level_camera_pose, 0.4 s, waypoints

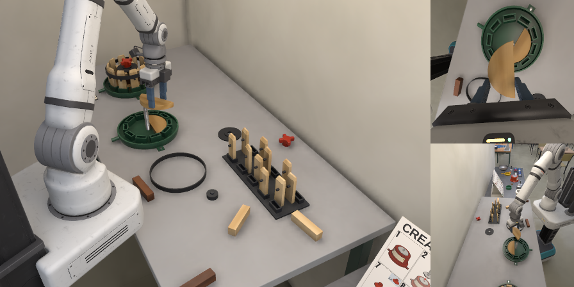R -206 731 1221, -4 100 -8, 48 9 87, 54. Base. Camera 896, -1 60 80, 100 2 0
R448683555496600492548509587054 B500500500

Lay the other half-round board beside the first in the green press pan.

R430686561492599493573511567046
